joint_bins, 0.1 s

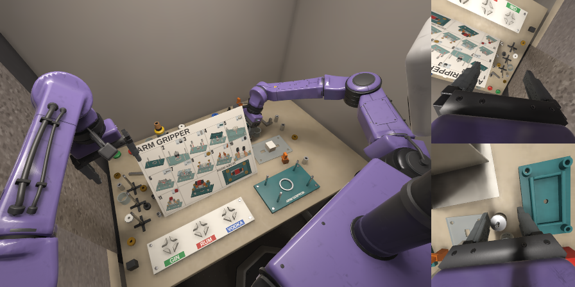R joints 102 47 63 84 98 71 -72, 583 -215 51, 6 34 -94, 98 -19 0, 60. L joints 151 42 44 84 -9 -120 67, 505 300 347, 0 0 -100, 0 100 0, 94. Torso joints 750. Base. Camera 120 244 747, 54 -34 -77, -60 -80 -7

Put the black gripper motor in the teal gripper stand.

130 129 128 129 128 130 128 161 128 128 128 128 128 128 128 255 128 128 128 128
